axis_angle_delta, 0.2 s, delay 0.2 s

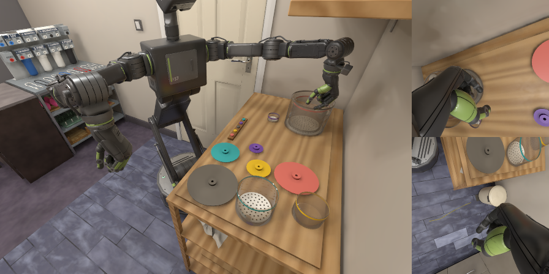R 501 -452 254, -13 -59 -79, 39 70 -59, 4, tips 16 33 124, 16 60 125, 7 44 74, -10 40 66, -22 39 59. L 595 354 232, -41 -37 -83, -52 -65 55, 17, tips 15 -24 124, 15 -69 125, 7 -44 74, -10 -40 66, -22 -39 60. Base. Camera 955 -405 635, -67 41 -62, 54 84 -3

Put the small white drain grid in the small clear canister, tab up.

right position: -0.1 0.1 0.1; gripper: 0.3; thumb: 0.0 0.0 0.0; index: 0.0 0.0 0.0; middle: 0.0 0.0 0.0; ring: 0.0 0.0 0.0; little: 0.1 0.0 -0.1
left position: -2.0 8.2 0.6; rotation: 0.63 -0.75 -0.20 5.1; thumb: 0.0 0.0 0.0; index: 0.0 0.0 0.0; middle: 0.0 0.0 0.0; ring: 0.0 0.0 -0.1; little: 0.0 0.0 -0.1
base: 0.0 0.0 0.0
